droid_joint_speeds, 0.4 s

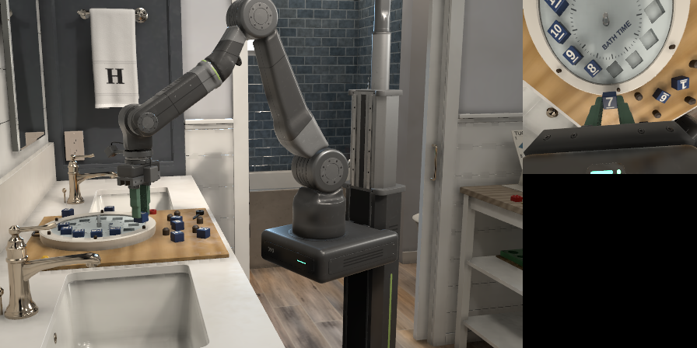R joints 10 34 89 0 57 51, 517 -143 989, 0 1 -100, -87 -49 0, 25. Torso joints 488. Base. Camera 1070 1091 1315, -59 -79 -17, -80 60 0

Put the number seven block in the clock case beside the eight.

[0.20, 0.16, -0.16, -0.01, 0.00, -1.53, 0.99, 0.000, 0.000, 0.000, 0.000]
